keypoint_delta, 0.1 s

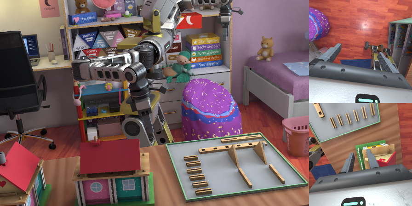R -51 569 1224, 18 98 1, 6 0 -100, 37. L 383 456 2157, 0 100 0, -24 0 -97, 110. Base. Camera 1608, -2 36 93, 100 6 0

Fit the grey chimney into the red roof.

R547515520498500502498500502 L500500500
